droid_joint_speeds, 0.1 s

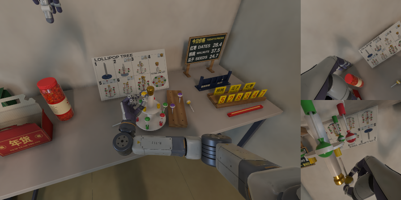R joints 43 19 -75 94 -59 -95 -32, 596 -147 220, 40 -77 50, 92 32 -25, 13, tips 15 28 124, 15 66 125, 7 45 63, -10 43 56, -22 41 51. L joints 117 18 -74 67 76 -98 47, 623 80 547, 0 0 -100, -100 0 0, 96, tips 15 12 123, 21 -106 124, 4 -106 125, -13 -107 122, -28 -104 102. Torso joints 693. Base. Head -18 42. Camera 129 -26 630, 70 -23 -67, -31 -95 0

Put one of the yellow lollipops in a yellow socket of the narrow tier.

[-0.05, -0.02, -0.02, -0.10, -0.04, 0.02, 0.10, 1.00, 0.000, 0.000, 0.000, 0.000, 0.000, 0.000, 0.000, 0.000, 0.000, 0.000, 0.000, 0.000, 0.000, 0.000, 0.000, 0.00, 0.00, 0.00, 0.00, 0.00, 0.00, 0.00, 0.00, 0.000, 0.000, 0.000, 0.000, 0.000, 0.000, 0.000, 0.000, 0.000, 0.000, 0.000, 0.000, 0.000, 0.000, 0.000, 0.000, 0.000, 0.000, 0.00, 0.00, 0.00]
